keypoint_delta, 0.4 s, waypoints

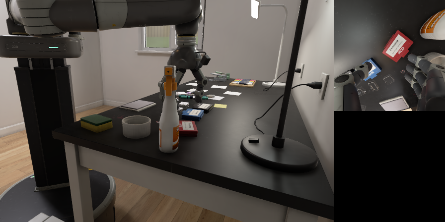R 65 165 697, 2 100 3, -86 3 -51, 93, tips 0 -59 176, 30 57 178, 0 57 178, -30 58 178. Camera 262, 1 29 96, 100 -2 0

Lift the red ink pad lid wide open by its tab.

R506525482516502413475495530t500500500i500500500m500500500r500500500
